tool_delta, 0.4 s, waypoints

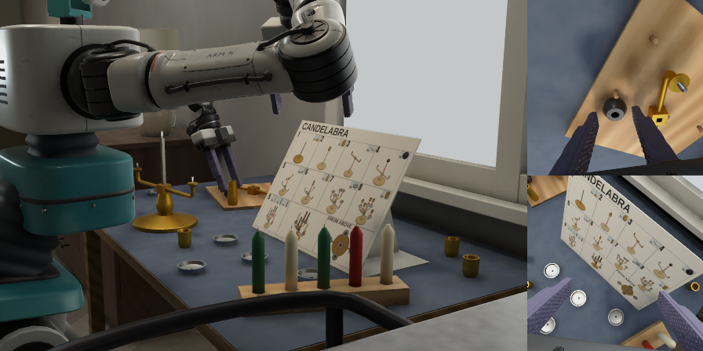R 89 95 1122, 17 92 35, 90 0 -43, 128. L -94 357 1661, 33 91 -25, 60 0 80, 51. Base. Camera 401, 0 19 98, 100 0 0

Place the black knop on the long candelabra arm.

L506500513500500500461 B500500500
